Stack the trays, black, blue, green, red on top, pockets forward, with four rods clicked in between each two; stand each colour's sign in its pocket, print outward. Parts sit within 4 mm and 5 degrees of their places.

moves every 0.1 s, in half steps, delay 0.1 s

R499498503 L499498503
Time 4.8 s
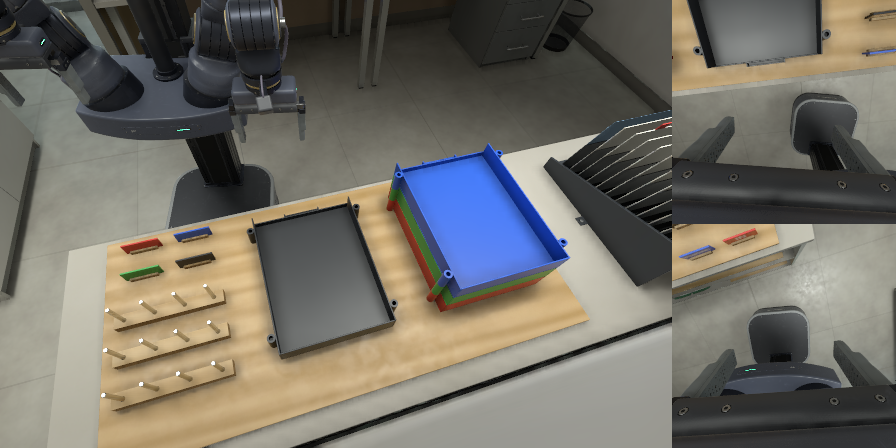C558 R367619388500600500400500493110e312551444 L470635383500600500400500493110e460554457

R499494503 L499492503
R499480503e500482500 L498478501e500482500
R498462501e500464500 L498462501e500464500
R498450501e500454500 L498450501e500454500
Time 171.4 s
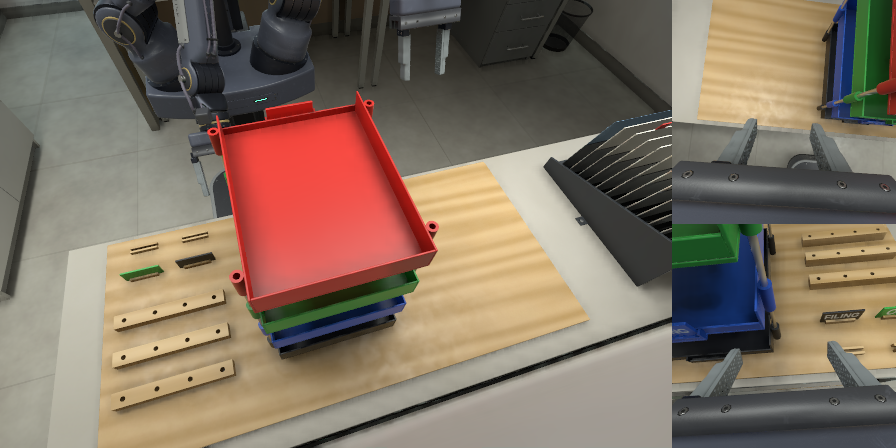C558 R443660365519571432404500473096e435553450 L543605393512591460404500471059e509537489

R423540436e470522388
R430542429499500498500e469532389
R439546425e471542397
R457548426
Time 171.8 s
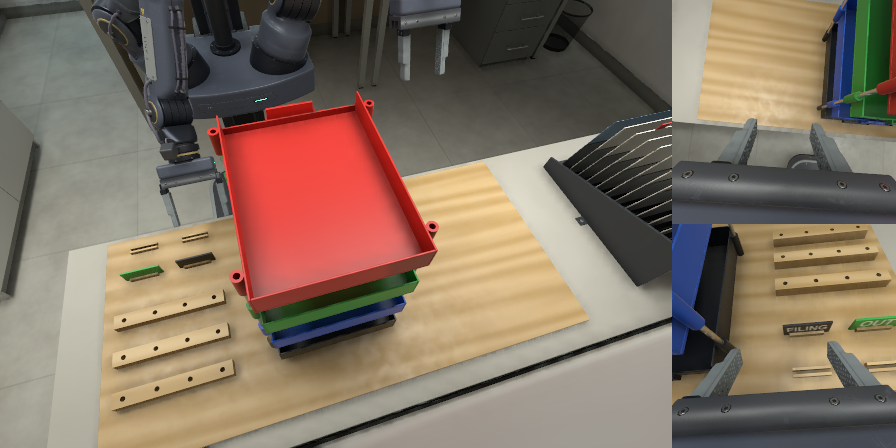C558 R428669350519571432404500473096e430557426 L543605393512591460404500471059e509537489

R475546435
R491540449
R500532464
R504524476
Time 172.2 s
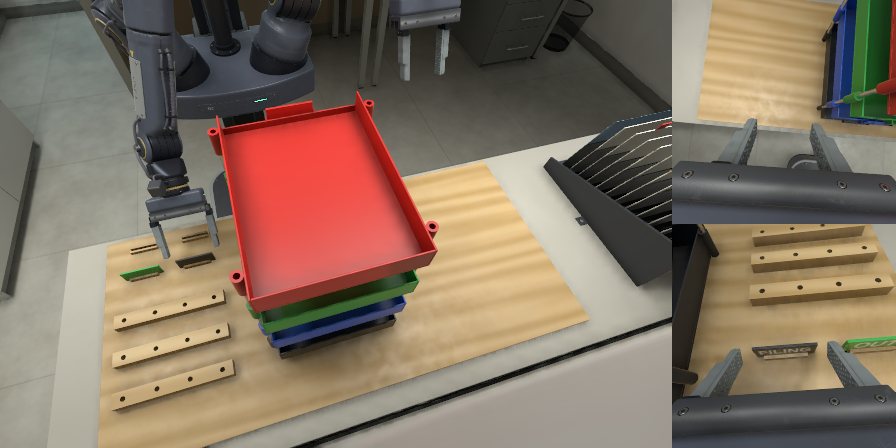C558 R424679337519571432404500473096e426566411 L543605393512591460404500471059e509537489

R502514489
hold
R498500501
hold
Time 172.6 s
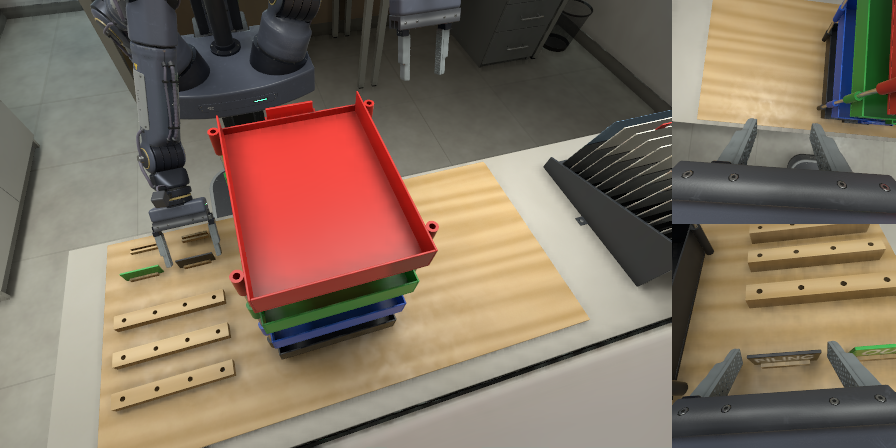C558 R425682335519571432404500473096e427571408 L543605393512591460404500471059e509537489

hold
R498498501500500500479
hold
hold
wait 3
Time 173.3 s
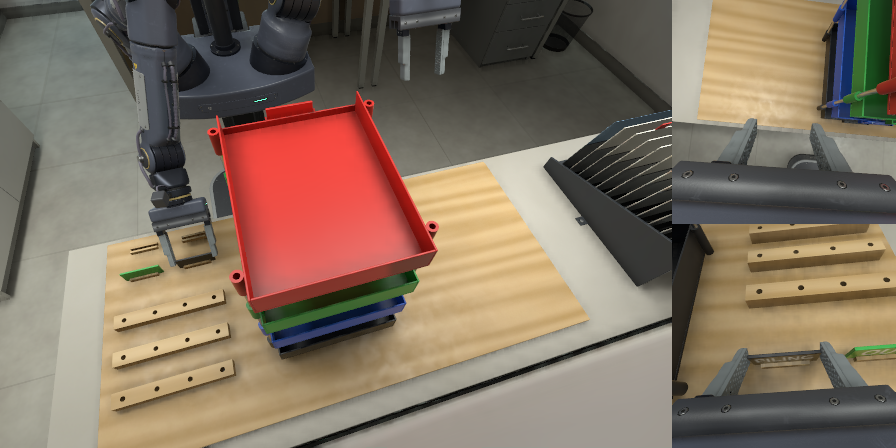C558 R425682335519571432404500473079e426570408 L543605393512591460404500471059e509537489

R498488501
R498468501
R499452510
R502448525
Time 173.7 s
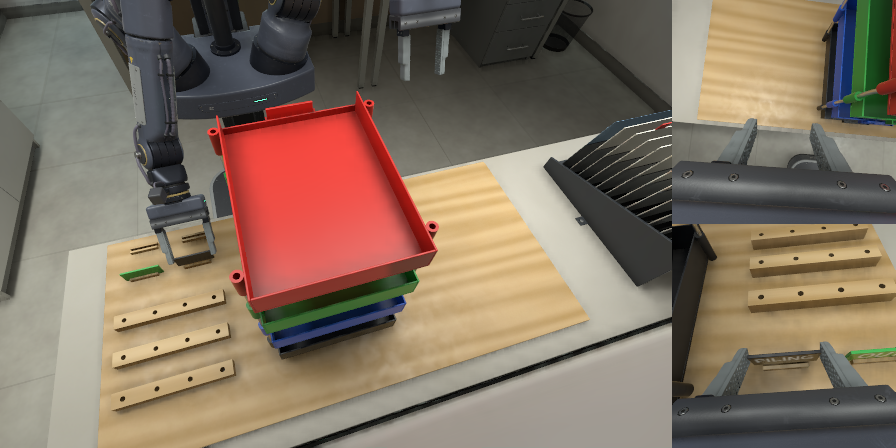C558 R425678335519571432404500473079e425568409 L543605393512591460404500471059e509537489

R516454547
R538466573499500503500e546474578
R558480586e572490596
R570488586498500504500
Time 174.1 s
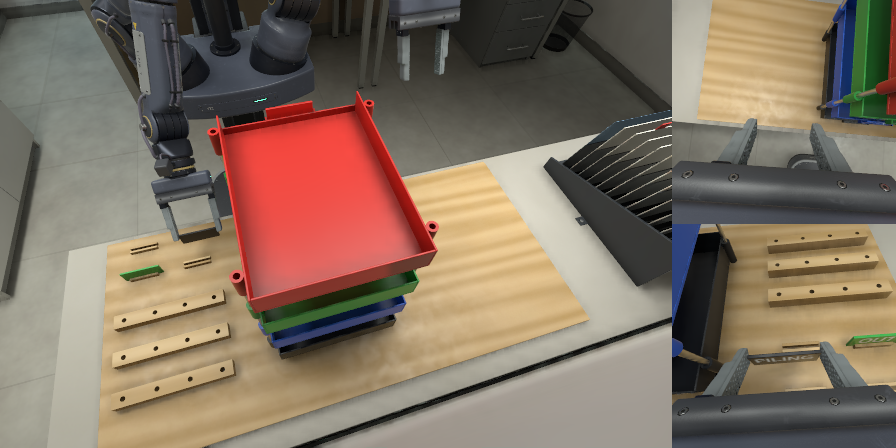C558 R430669346519571432404499472079e427559420 L543605393512591460404500471059e509537489

R577494581498500504500
R580498579499500506500
R584502574
R588504569499500503500
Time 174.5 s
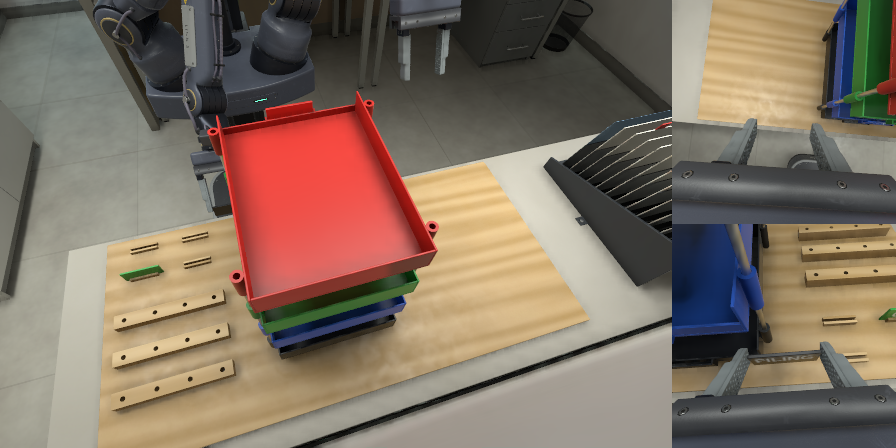C558 R447668363516571431404496472079e442561444 L543605393512591460404500471059e509538489

R591506560499500503500
R596508552499498506500
R598512534
R595514510499500503500
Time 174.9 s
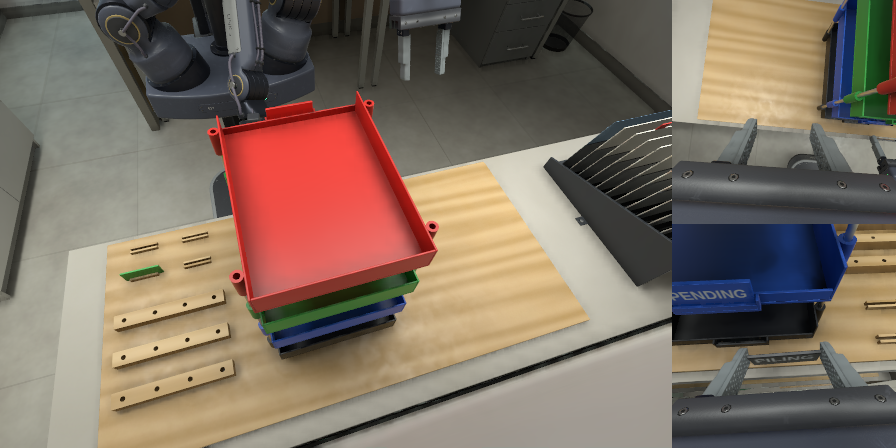C558 R469670376515570431404492472079e453572470 L543605393512591460404500471059e509538489

R576516484
R554514465
R527510461
R512506471
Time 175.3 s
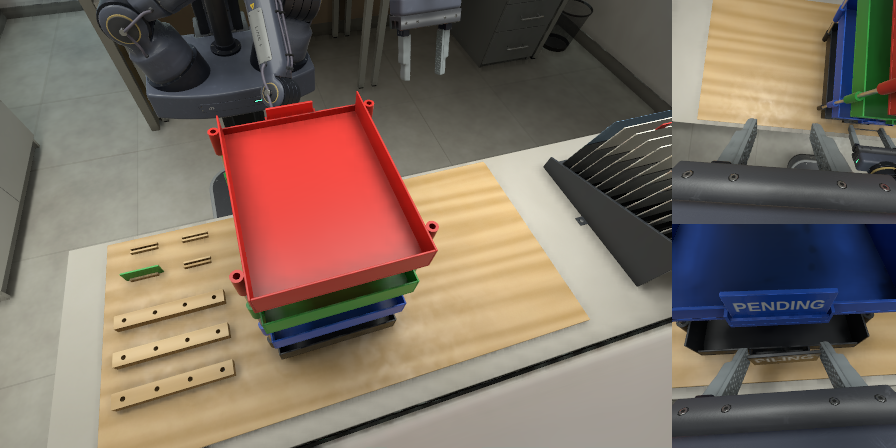C558 R482674370514571431404492473079e457580467 L543605393512591460404500471059e509538489

R504504483
R500500493
hold
hold
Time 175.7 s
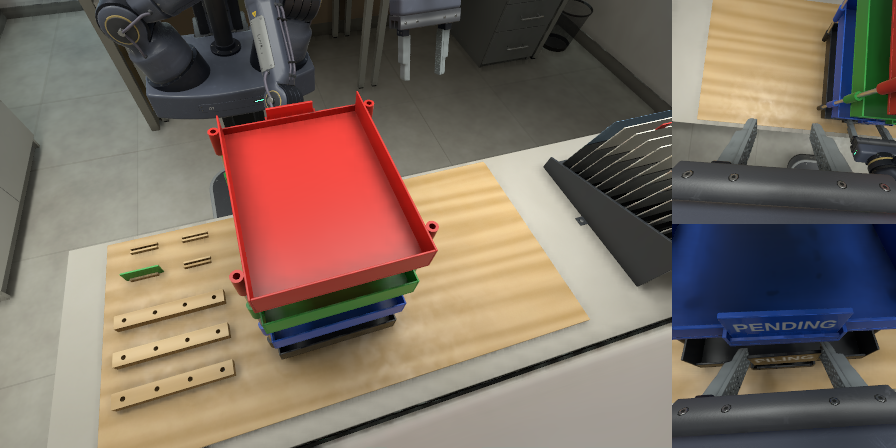C558 R483674368514571431404492472079e458581465 L543605393512591460404500471059e509538489

R497498502
R497502502
R498508504
R498512504
R498512504498500501500
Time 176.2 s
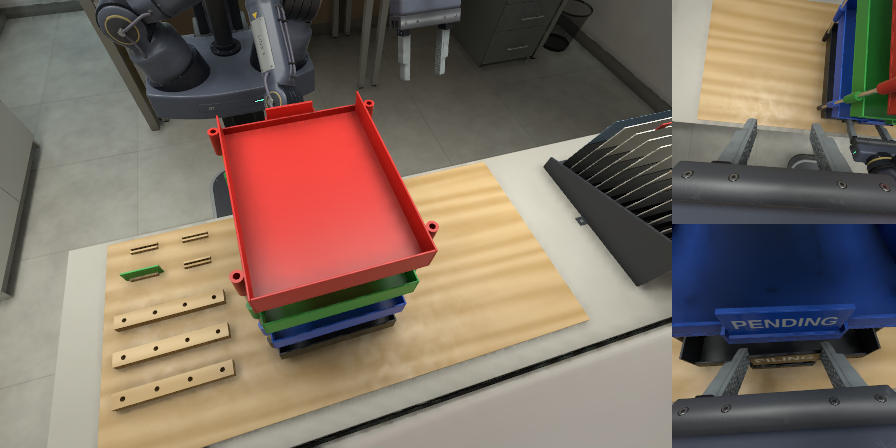C558 R483676368514571431404492472079e458582465 L543605393512591460404500471059e509538489

R499508503
R504502502500500500500
R504500502501500494500
R498502501505500485500
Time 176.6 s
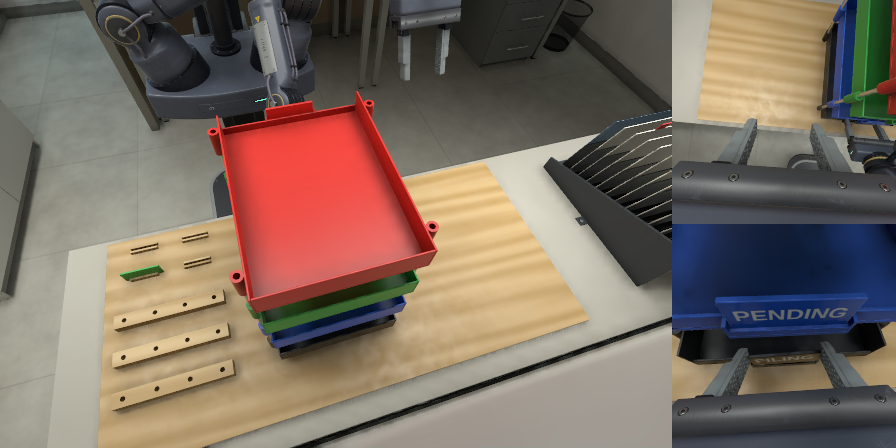C558 R483677369514570430404492473079e459584466 L543605393512591460404500471059e509538489

R496504498505500485500
R498502494503500491500
R497502495
R496504498
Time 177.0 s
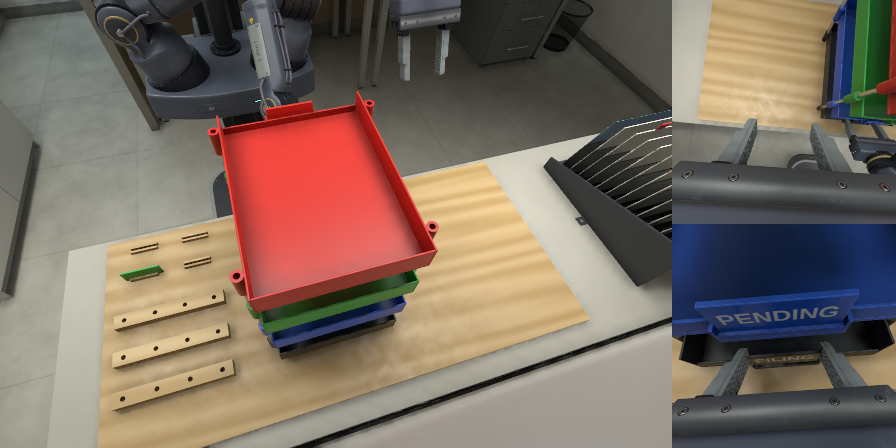C558 R483678368519571432404500472079e457580460 L543605393512591460404500471059e509538489

R497510502
R497512502
R498510501
R498504501
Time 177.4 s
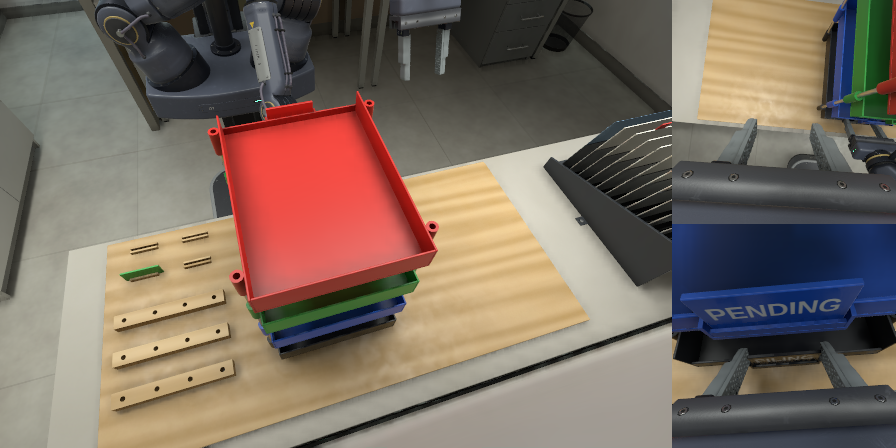C558 R483681368519571432404500472079e458582460 L543605393512591460404500471059e509538489

hold
hold
R497498502500500500517
hold
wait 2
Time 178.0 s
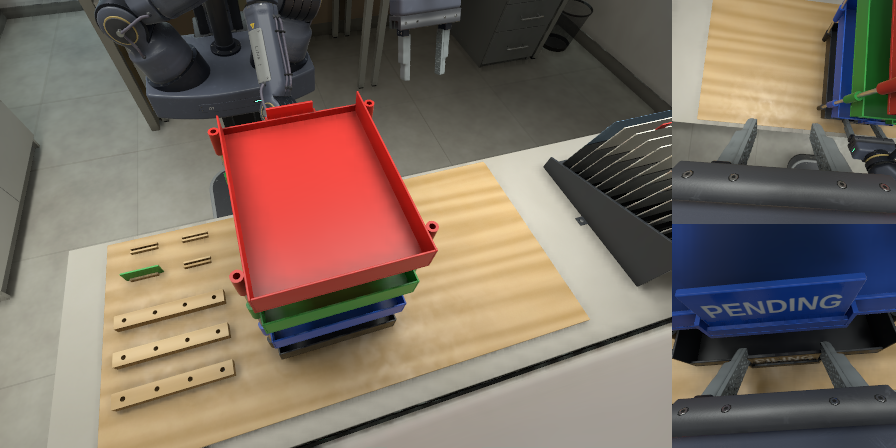C558 R483681368519571432404500472087e458582460 L543605393512591460404500471059e509538489

hold
hold
R495494510
R490484528
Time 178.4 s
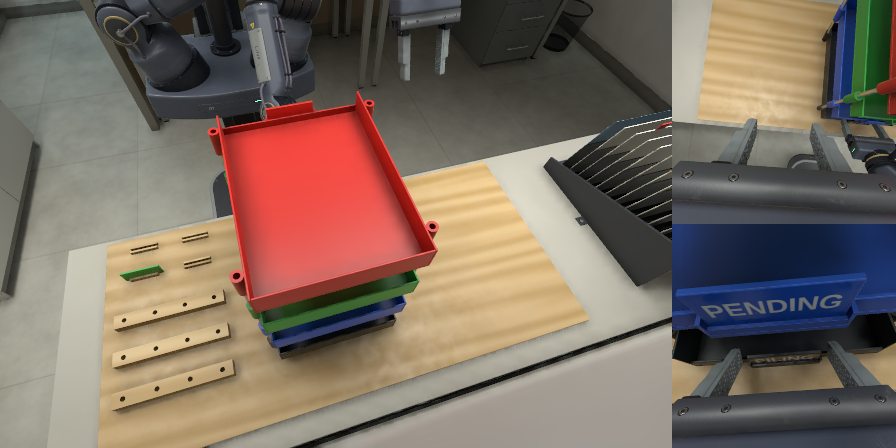C558 R483681368519571432404500472096e458582460 L543605393512591460404500471059e509538489

R478476536
R457474526
R434478505
R413482480
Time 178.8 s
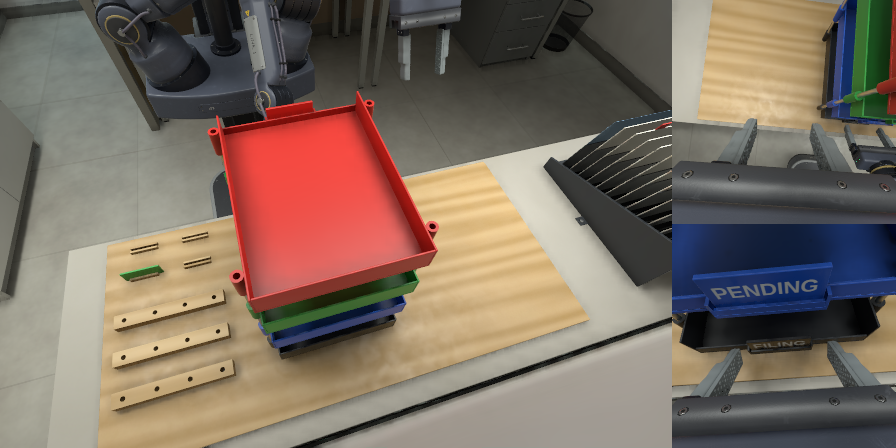C558 R478677373520571432404500472096e456577464 L543605393512591460404500471059e509538489

R401484464
R397486459e465462425
R399488458e464468423
R399488458e456470417
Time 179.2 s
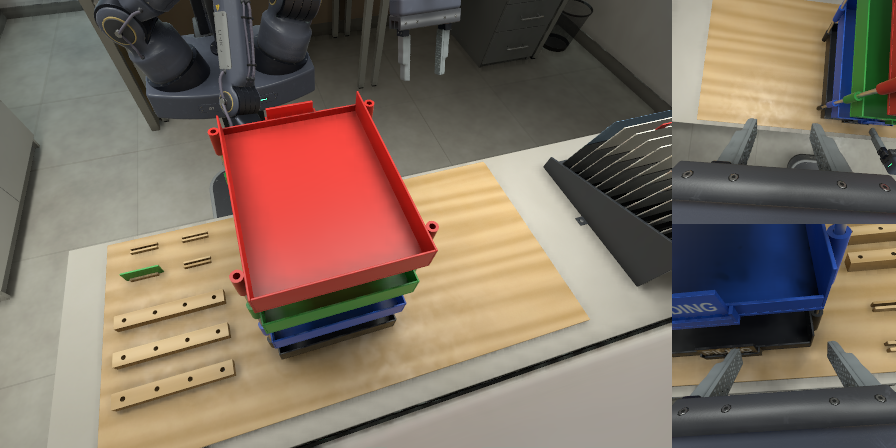C558 R457673366520571432404500472096e447566447 L543605393512591460404500471059e509537489

R398490457e448472412
R398492457e442476414
R401492454e436480415
R402494452
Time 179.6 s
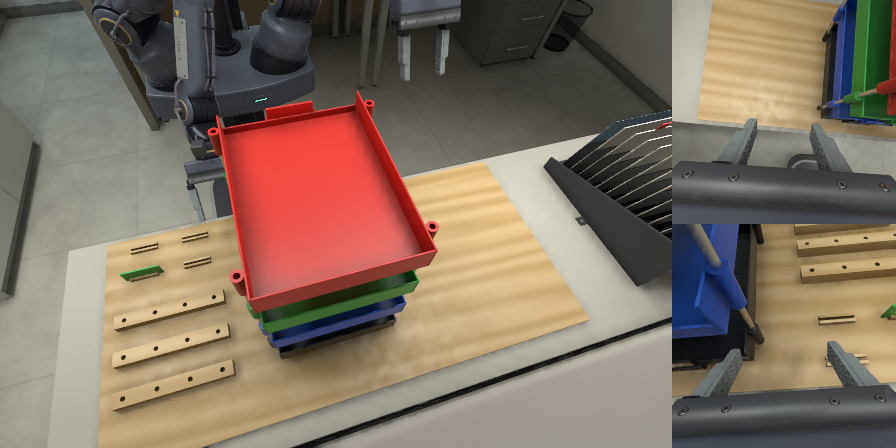C558 R436672356520571432404500472096e435561429 L543605393512591460404500471059e509537489

R399496451
R402498452
R402502449
R405506445e424510435
